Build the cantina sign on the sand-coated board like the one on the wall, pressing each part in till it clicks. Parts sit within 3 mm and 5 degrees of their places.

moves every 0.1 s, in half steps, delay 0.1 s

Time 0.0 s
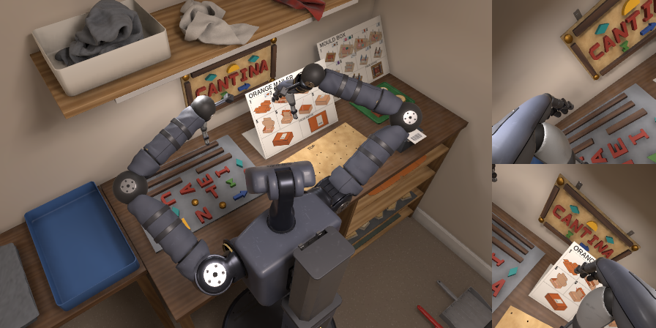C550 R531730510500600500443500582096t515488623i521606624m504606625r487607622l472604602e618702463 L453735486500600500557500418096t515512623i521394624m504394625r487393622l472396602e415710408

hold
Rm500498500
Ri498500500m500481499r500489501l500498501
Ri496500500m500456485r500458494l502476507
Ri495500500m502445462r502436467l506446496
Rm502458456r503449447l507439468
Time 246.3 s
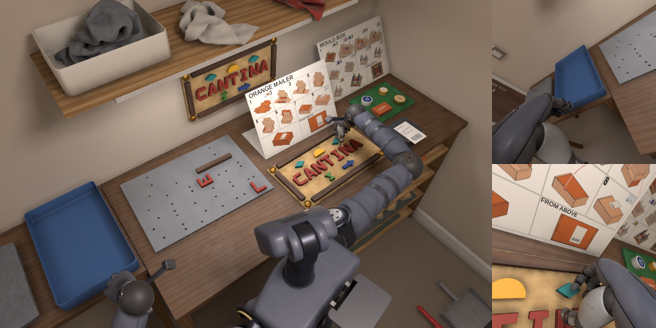C550 R595800534503598482487519597017t515524624i515570625m507543570r490541562l478540556e626741446 L419750347500600500573500432096t515512623i521394624m504394625r487393622l472396602e420741262

R500518498r500500502
R500522498m500500502r500500502l501500502
R500530498m500501502r500500502
R500536498i500502501r500500502
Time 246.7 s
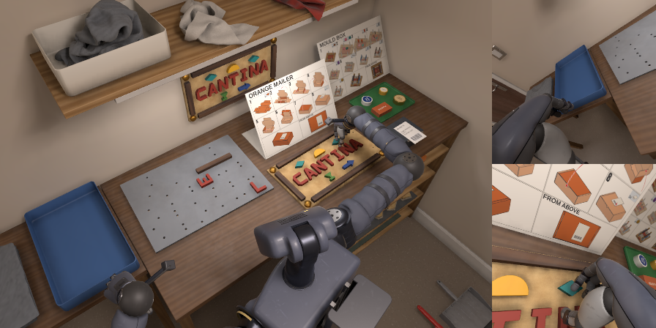C550 R595802534502598482488518598016t515524624i515568625m507542573r490541564l478540558e627740445 L419750347500600500573500432096t515512623i521394624m504394625r487393622l472396602e420741262

R500538496i500503501l500500501
Ri500505502l500499501
Ri500506502
Ri500507503
Ri500508503
Ri499509503
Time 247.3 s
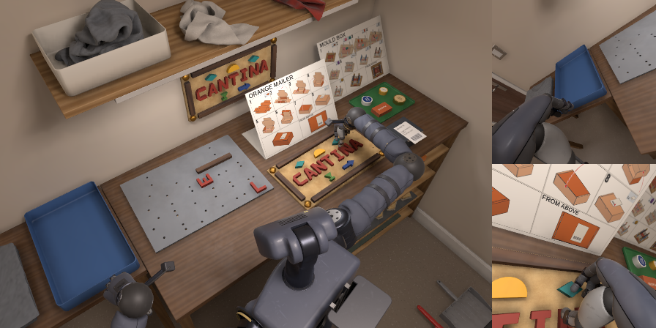C550 R594802534501599485488516598016t515524624i515566624m507543574r490541566l478539560e627740445 L419750347500600500573500432096t515512623i521394624m504394625r487393622l472396602e420741262

R500532496t500501500i499506502
R500522496
R502508496
R502492496i500506502
R498478498i500506501
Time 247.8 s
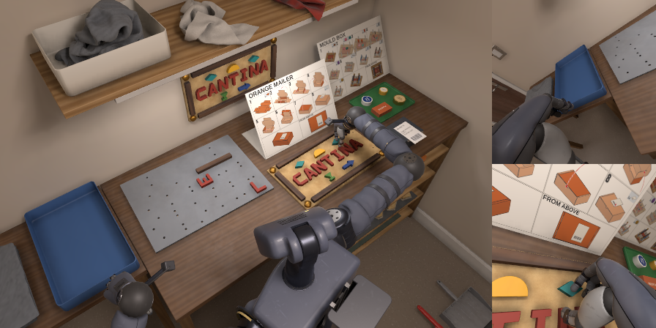C550 R594802534502598483487517598016t515524624i515568625m507543574r490541566l478539560e627740445 L419750347500600500573500432096t515512623i521394624m504394625r487393622l472396602e420741262

R487460494500496500500i500503500e502504498
R466456484504492500500i500498499
R435468471508484503500i500496499
R410484462508476503500
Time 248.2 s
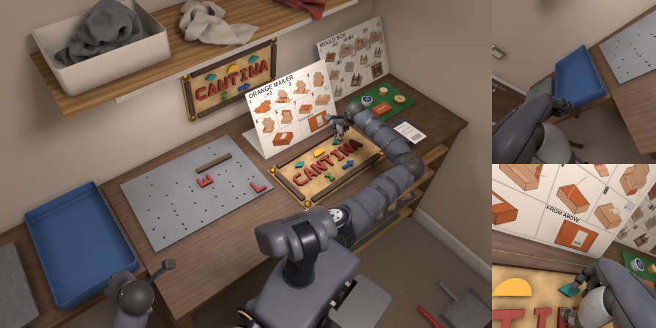C550 R591795532503598483485518597018t515525624i515572626m507543574r490541566l478539560e627740444 L419750347500600500573500432096t515512623i521394624m504394625r487393622l472396602e420741262

R396494458508476503500
R394496458510478505500
R394498460510480505500
R396498460508482503500
